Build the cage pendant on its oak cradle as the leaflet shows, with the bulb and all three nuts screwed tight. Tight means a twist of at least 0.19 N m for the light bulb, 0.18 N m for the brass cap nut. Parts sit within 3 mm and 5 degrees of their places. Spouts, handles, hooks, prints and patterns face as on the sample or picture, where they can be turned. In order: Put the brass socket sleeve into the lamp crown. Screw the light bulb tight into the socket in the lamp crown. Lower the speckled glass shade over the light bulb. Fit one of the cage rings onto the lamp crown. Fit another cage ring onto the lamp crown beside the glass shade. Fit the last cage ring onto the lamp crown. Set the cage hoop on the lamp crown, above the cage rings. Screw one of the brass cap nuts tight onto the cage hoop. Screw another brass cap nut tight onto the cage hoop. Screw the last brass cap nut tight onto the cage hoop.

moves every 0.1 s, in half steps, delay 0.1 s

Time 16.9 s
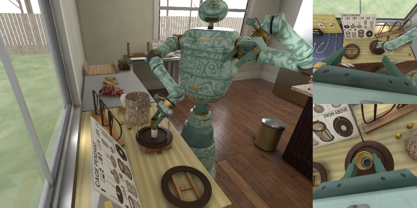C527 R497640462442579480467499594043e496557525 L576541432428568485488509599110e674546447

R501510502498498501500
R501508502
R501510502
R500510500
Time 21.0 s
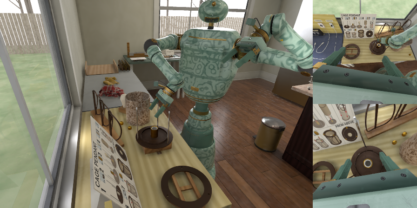C527 R496620463444580477463500593084e490540527 L576541432428568485488509599110e674546447

R455468575508468485500
R446476588510466485500
R444484595510464485500
R444488597513466486500
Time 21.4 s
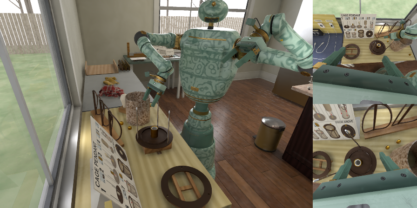C527 R487612477458586471443500582084e473532546 L576541432428568485488509599110e674546447

R443492599513468488500e447484629
R441496600513468488500e465486626
R443500599513468488500
R441502600514468490500
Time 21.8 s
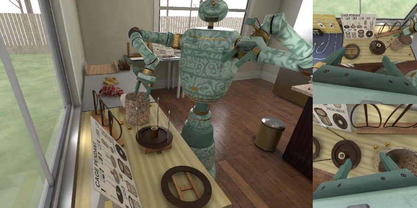C527 R476610497474592470425500566084e462529573 L576541432428567485488509599110e674546448

R443504599514470492500e494516618
R441506600514470492500e502524612
R441510600517468493500e509528604
R441514600517468495500e513528590
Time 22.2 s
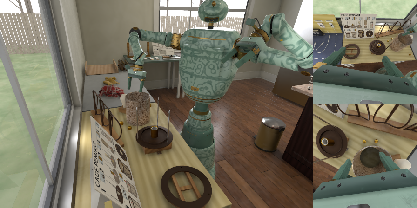C527 R463611519486596475412500547084e460531599 L576541432428568485488509599110e674546447

R443520599517468495500e517530576
R440524598517468495500
R442532597518466497500
R444540595518466497500
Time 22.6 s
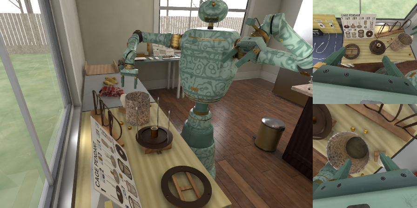C527 R449616542496599485403500522084e464538619 L576541432428568485488509599110e674547447

R448556587518466499500
R457570575518468499500e503526503
R469566552515474502500
R485550527509482502500
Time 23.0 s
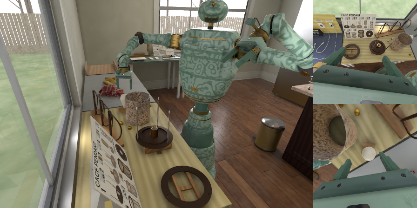C527 R440626558500600496400500501084e465541621 L576541432428568485488509599110e674547447

R496528507504490501500
R501514502
R498506501
R500502500501500502500
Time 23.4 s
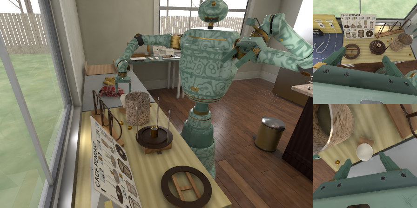C527 R438634562500600501400500492084e464544619 L576541432428568485488509599110e674546447

R500500500
hold
hold
R502502501
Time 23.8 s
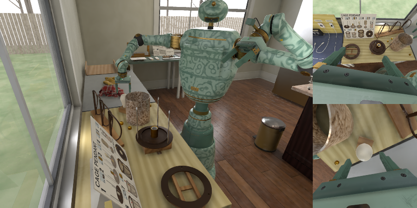C527 R438634562499600501400499492084e464544619 L576541432428568485488509599110e674546447

R502518501499498498500
R504536499
R504550499
R502554499
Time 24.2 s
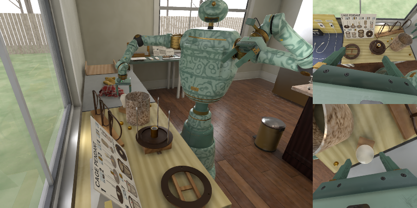C527 R439640562500600501400500491084e464545617 L576541432428568485488509599110e674546447

R500550500
R500542500
R501524502
hold
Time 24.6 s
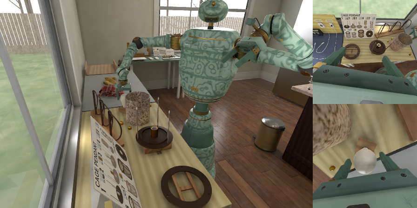C527 R439650562500600501400500491084e463549612 L576541432428568485488509599110e674546447

hold
R500498500500500500497
R500498500500500500496
R500498500500500500497
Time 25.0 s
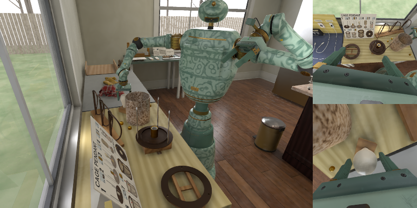C527 R439650562500600501400500491080e463549612 L576541432428568485488509599110e674546447

hold
R500500500500500500497
hold
R500500500500500500497
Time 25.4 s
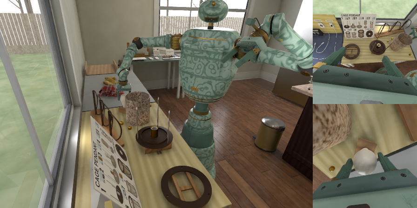C527 R439650562500600501400500491075e463549612 L576541432428568485488509599110e674546447

hold
R502498501500500500497
hold
R500500500500500500497
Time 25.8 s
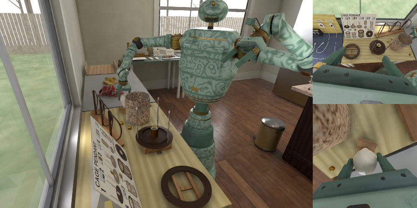C527 R439650562500600501400500491069e463549612 L576541432428568485488509599110e674546447

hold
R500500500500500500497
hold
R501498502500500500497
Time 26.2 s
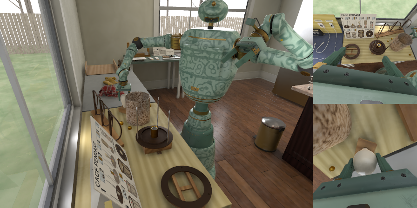C527 R439650562500600501400500491063e462549612 L576541432428568485488509599110e674546447

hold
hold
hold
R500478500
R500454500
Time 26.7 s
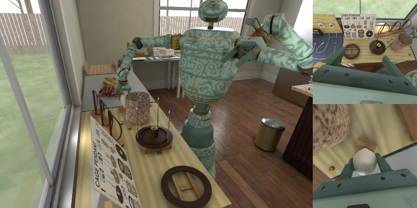C527 R439650562500600501400500491062e463549612 L576541432428568485488509599110e674546447

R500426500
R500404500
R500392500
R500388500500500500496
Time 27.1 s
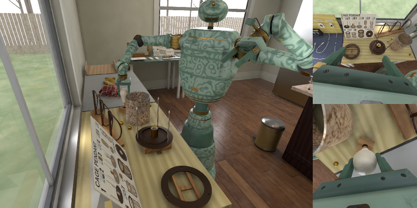C527 R439636562500600501400500491063e464545618 L576541432428568485488509599110e674546447

R501388498500496500500
R506390492500490500500
R516396475500480500500
R525408457502472499500e492470479 Le500498500
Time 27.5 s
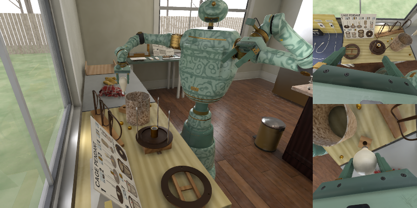C527 R439613561499600500401499488061e467540625 L576541432428568485488509599110e674546447

R539428439502466499500e484464459
R546446427502462499500
R552466419500462500500
R555478414499464498500
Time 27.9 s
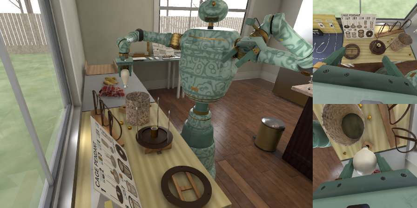C527 R446597549499600501406500465061e465534618 L576541432428568485488509599110e674546447

R555490409499462498500
R557500409500464500500
R559506406498464501500
R559510406498464499500
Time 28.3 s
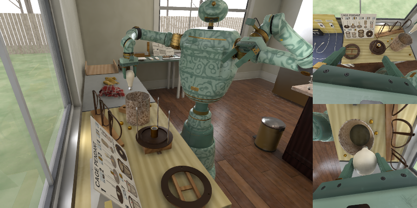C527 R457594530499600501419500442061e461529601 L576541432428568485488509599110e674546447

R555516408499464498500
R557522409499464498500
R555524409498466501500e513504401
R555526409498466501500e518504401
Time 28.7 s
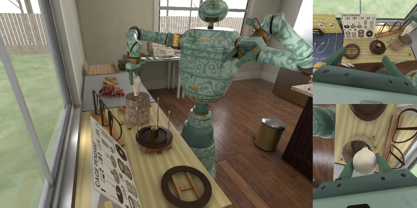C527 R469598510500600501437501422061e461529581 L576541432428568485488509599110e674546447

R555530409498466499500
R555534409498466499500
R556538411498464501500
R553540414498464501500
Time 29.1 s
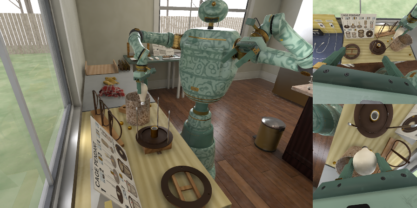C527 R483605489500600501461501408061e468532555 L576541432428568485488509599110e674546447

R551542415498464501500
R549546417498464499500
R545550425498464499500
R540550435498464501500
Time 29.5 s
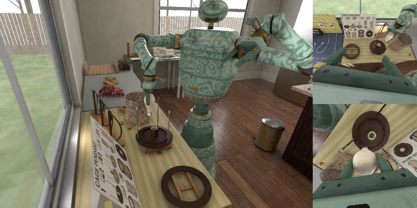C527 R492613474500600501484501401061e476537541 L576541432428568485488509599110e674546447

R527542455498472501500
R512532476498480501500
R502520491498488501500
R501510498498494501500
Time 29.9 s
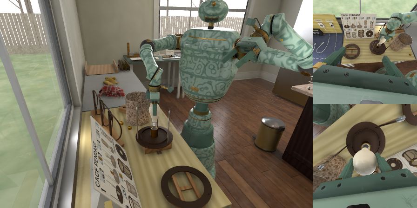C527 R499622464501600501505501400061e486544531 L576541432428568485488509599110e674546447

R499502498
R499500498
R500500500
hold
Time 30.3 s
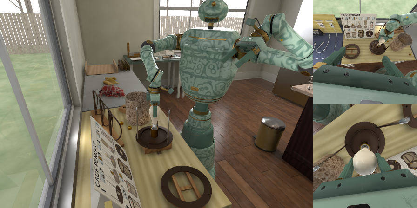C527 R499623463500600500508500400061e486545531 L576541432428568485488509599110e674546447

hold
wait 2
R501502502501498502500
R499506502501498504500
R501508502
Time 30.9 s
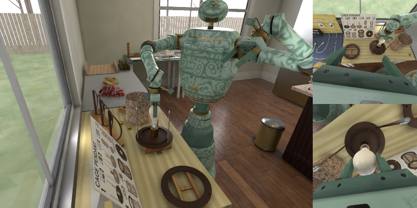C527 R499624463500600500508500400061e487545531 L576541432428568485488509599110e674546447

R501510502501500502500
R501510502
R500510500
R500508500
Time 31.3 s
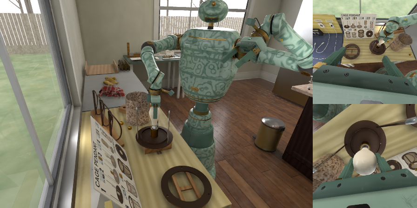C527 R499626463498600501509501400061e487546530 L576541432428568485488509599110e674546447

R501508502
R501508502
R500510500
R500510500
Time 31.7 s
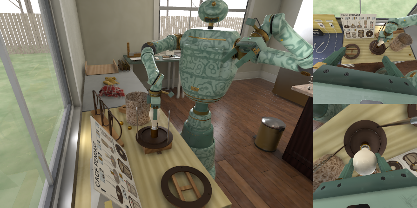C527 R499628463498600501508501400061e488548530 L576541432428568485488509599110e674546447

R501498502
R501498502
hold
hold
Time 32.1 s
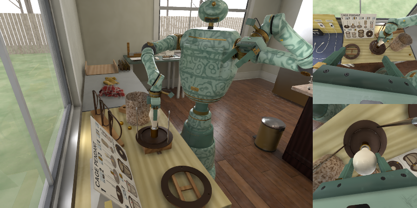C527 R499628463498600501508502400061e488548530 L576541432428568485488509599110e674546447

hold
hold
R500500500498546501500
R500500500498592501500
R498500501498614501500
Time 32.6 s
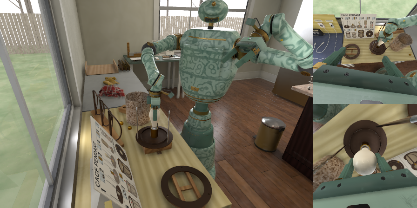C527 R499628463498600501497501400061e488548530 L576541432428568485488509599110e674546447

R499500502498614501500
R499500502498616501500
R499500502498616501500
R501500502500614500500
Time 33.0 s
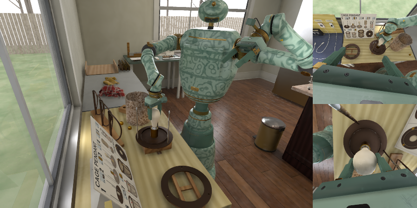C527 R499629463499600502424501435061e488550530 L576541432428568485488509599110e674546447

R501500502500614500500
R501500504500614500500
R501500504500614500500
R501500504500614500500
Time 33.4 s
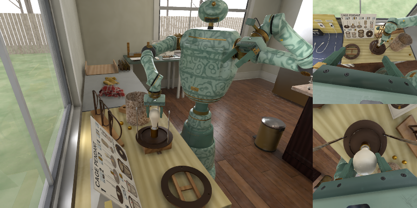C527 R499629463501600502403501523061e487552531 L576541432428568485488509599110e674546447

R501500504500614500500e495520505
R503500503500616500500
R503500503500616500500
R503500503500614500500
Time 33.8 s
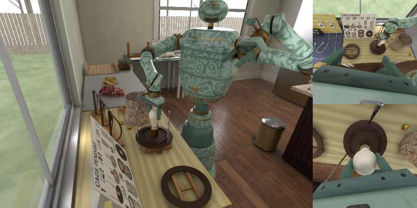C527 R499629463501600500443501582061e486555532 L576541432428568485488509599110e674546447

R502500501499614498500
R502500501499614498500
R502500501499616498500
R502500501499614498500
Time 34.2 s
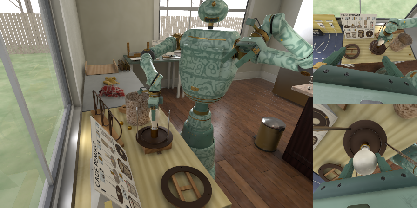C527 R499629463501600499522501597061e486558534 L576541432428568485488509599110e674546447

R502500499499614498500
R502500499499614498500
R502500499499612498500
R502500499499594498500
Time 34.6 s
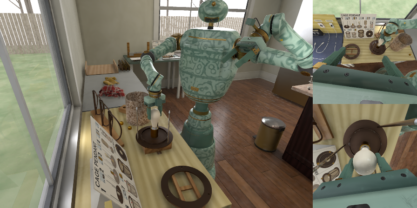C527 R499629463499600498587501549061e486561534 L576541432428568485488509599110e674546447

R502500499500566500511
R500500500500536500500
R500500500499506498500
R501498502499458498500
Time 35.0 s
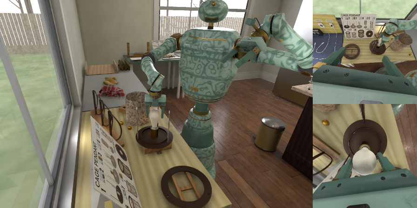C527 R499629463498600499600502500072e487563534 L576541432428568485488509599110e674546447

R501498502500414500500
R500500500500394500500
R500500500500390500500
R501498502500390500500
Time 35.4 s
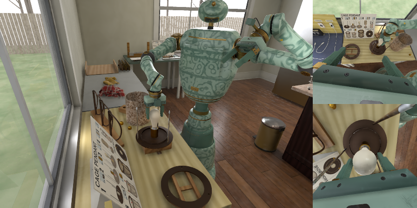C527 R499629463500600498588501548072e486561534 L576541432428568485488509599110e674546447

R501498502500388500500
R501498502501390502500
R500500500501390502500
R500498500500392500500
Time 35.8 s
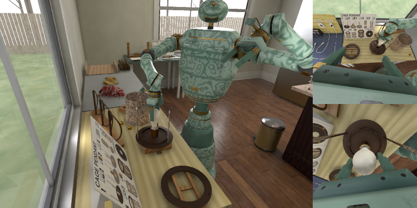C527 R499629463501600499526500597072e486558533 L576541432428568485488509599110e674546447

R501498502500390500500
R501498502500392500500
R500500500500390500500
R500500500500390500500
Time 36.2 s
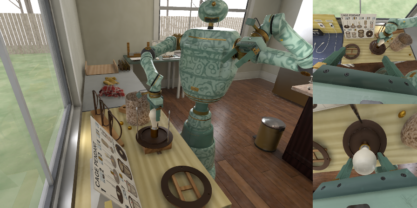C527 R499629463501600501441500581072e487554532 L576541432428568485488509599110e674546447

R501498502500390500500
R501498502498390501500
R501500502498390501500
R498500501500390500500
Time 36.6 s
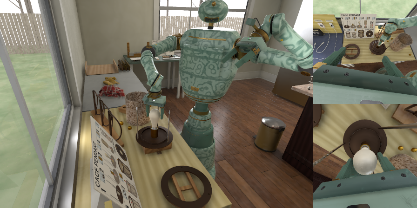C527 R499629463500600501403500523072e487552531 L576541432428568485488509599110e674546447

R500498500500392500500
R500498500500390500500
R500498500498390501500
R500498500498390501500
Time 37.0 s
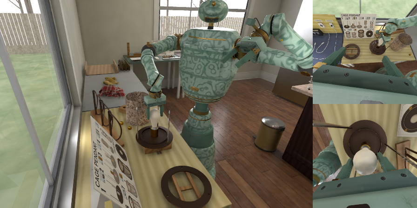C527 R499629463499600501415500447072e487550530 L576541432428568485488509599110e674546447

R501500502500390500500
R501500502500390500500
R500498500500390500500
R500498500500392500500
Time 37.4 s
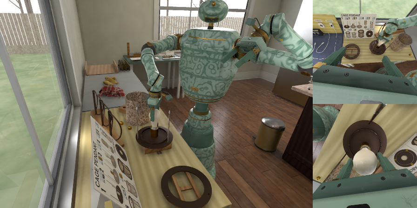C527 R499629463499600500480500402072e487548530 L576541432428568485488509599110e674546447

R500498500500390500500
R500500500500390500500
R500500500500392500500
R502500501500392500500
